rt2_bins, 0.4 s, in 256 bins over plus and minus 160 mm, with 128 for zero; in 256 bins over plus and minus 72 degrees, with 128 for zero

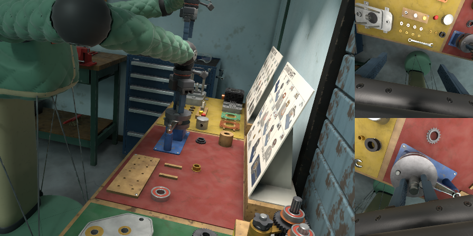R 677 -71 118, 0 0 -100, 64 -77 0, 31. L 635 226 362, 0 0 -100, 0 -100 0, 110. Base. Camera 847 -1135 475, -15 93 -35, 97 20 11

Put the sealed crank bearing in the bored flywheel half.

0 129 118 169 128 128 126 184 128 128 128 128 128 128 0 128 128 128
